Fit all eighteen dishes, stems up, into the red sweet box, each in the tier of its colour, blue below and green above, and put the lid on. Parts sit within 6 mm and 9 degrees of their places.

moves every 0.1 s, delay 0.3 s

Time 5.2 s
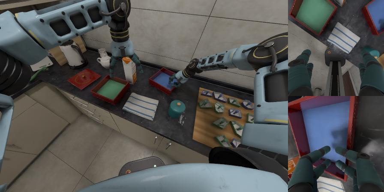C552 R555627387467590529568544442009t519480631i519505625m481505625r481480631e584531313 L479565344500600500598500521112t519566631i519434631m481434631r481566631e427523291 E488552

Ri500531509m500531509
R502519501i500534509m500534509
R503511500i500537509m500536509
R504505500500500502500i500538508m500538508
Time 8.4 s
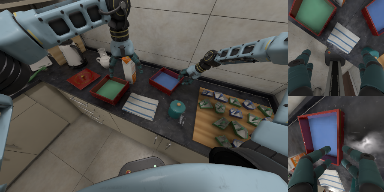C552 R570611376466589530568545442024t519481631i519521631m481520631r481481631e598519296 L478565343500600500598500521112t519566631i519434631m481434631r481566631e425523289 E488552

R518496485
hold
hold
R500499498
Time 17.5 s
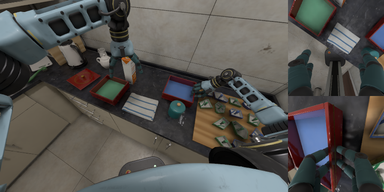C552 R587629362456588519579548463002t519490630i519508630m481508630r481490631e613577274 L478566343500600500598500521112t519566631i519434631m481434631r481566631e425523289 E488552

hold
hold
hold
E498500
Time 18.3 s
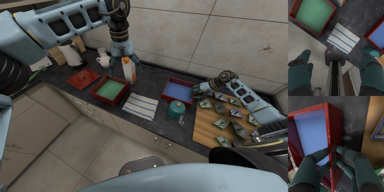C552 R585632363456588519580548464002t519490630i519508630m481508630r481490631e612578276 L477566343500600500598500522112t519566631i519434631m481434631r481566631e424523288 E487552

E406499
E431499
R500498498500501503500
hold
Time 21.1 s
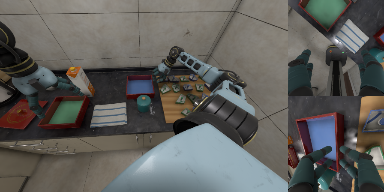C552 R525615388454589498589546502017t519483631i519516630m481516630r481483631e588569322 L420570299500600501567500574112t519566631i519434631m481434631r481566631e393524227 E460552

R579501494500513488500 L468514427499484499500
R579501494500513487500 L468514426499484500500
R579502494500513487500 L468514426498484500500
R579502494499513487500 L469515427498484500500
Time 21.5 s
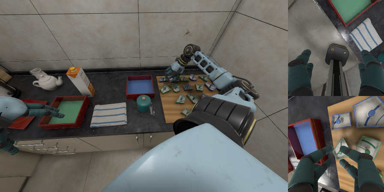C552 R549614387464593505593537491017t519483631i519516630m481516630r481483631e593574312 L410575275500600501553499585112t519566631i519434631m481434631r481566631e384530203 E460552

R578503495499512487500 L469515427498484500500
R578502495498512487500 L468515427499484500500
R578503495498512487500 L468514427499484500500
R578502495498513488500 L468514427499485500500
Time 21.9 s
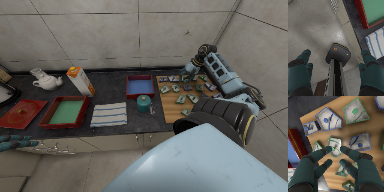C552 R575615386477597509594524477017t519483631i519516630m481516630r481483631e597575306 L399580252500600501537499593112t519566631i519434631m481434631r481566631e386539177 E460552

R578502495498513488500 L468514428498486500500e543535446
R578502495498513488500 L472513436498489500500
R578503495497512488500 L478511449499492500500
R568503496498509490500 L486507466
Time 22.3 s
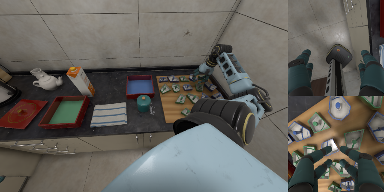C552 R601615386490599509592512464017t519483631i519516630m481516630r481483631e598572305 L388585229500600501521499598112t519566631i519434631m481434631r481566631e399550155 E460552

R555503497498506493500 L492503482499498501500
R536502497
R519501498
hold
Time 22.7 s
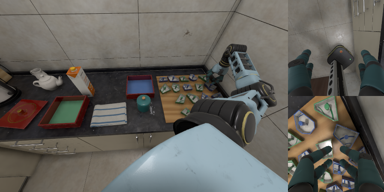C552 R622616385501600507589503454017t519483631i519516630m481516630r481483631e598568308 L383587216501600501514499599112t519566631i519434631m481434631r481566631e407556148 E460552

hold
hold
hold
hold
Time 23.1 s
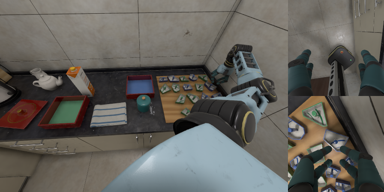C552 R629616384503600506588500452017t519483631i519516630m481516630r481483631e598566310 L382587215500600500514500599112t519566631i519434631m481434631r481566631e408557147 E460552

hold
R500500500
hold
hold
R500499500
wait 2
R500507499t500497500i500503500m500503500r500497500
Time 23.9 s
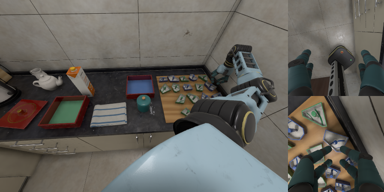C552 R629616385503600506588500452017t519483631i519516630m481516630r481483631e598566310 L382587215500600500514500599112t519566631i519434631m481434631r481566631e408557147 E460552

R500516499
R500528500r500498500
R500534501
R500532501
R500525500
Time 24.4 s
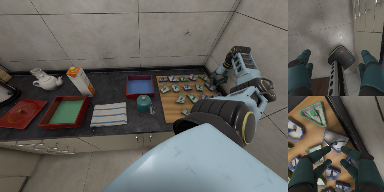C552 R629621385504600506588500452022t519481631i519519630m481519630r481481631e597566311 L382587215500600500514500599112t519566631i519434631m481434631r481566631e408557147 E460552

R500515500
hold
hold
Ri500500501m500500501
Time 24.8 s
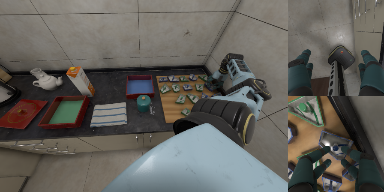C552 R629630385504600506588500452023t519480631i519519630m481519631r481481631e596568312 L382587215500600500514500599112t519566631i519434631m481434631r481566631e408557147 E460552

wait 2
Rt500504500i500495500m500496500r500505500
Ri500494500
Rt500504500i500494500m500495500r500505500
Rt500504500i500496500m500496500r500504500
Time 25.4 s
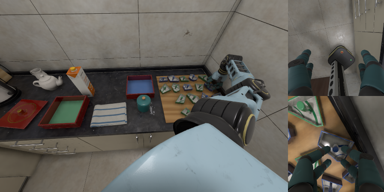C552 R629631385504600506588500452021t519481631i519519631m481519631r481481631e596568313 L382587215500600500514500599112t519566631i519434631m481434631r481566631e408557147 E460552

Rt501500500i500498499m500499500r500501500
Rt500503498i500493497m500493497r500506497
R500493499t500505498i500492496m500491497r500508497
R500479499i500492497
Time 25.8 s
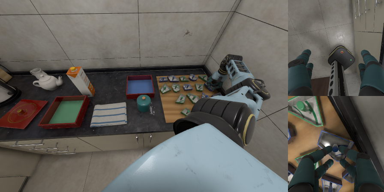C552 R629631385504600506588500453012t519485631i519513631m481517631r481486631e596568313 L382587215500600500514500599112t519566631i519434631m481434631r481566631e408557147 E460552

R488467501500501500500t500506498i500491497m500494498r500506498 L500500499
R468463503500503500500i500493497m500497499r500502499
R445469505500506500500t500504499i500493498m500499500
R429480506500510500500t500505499i500492497m500498500r500502500
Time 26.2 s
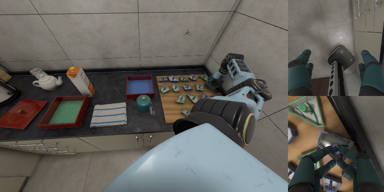C552 R628626385503600506588500452009t519486630i519511630m481509628r481494628e597567311 L382587215500600500514500599112t519566631i519434631m481434631r481566631e407557147 E460552

R420490506500512500500t500506498i500490496m500496499r500503499
R416496507500513500500t500508497i500488495m500495498r500505498
R415498507500513501500i500487494m500494497r500506497
R415498508500514501500t500509496i500485493m500492496r500508496
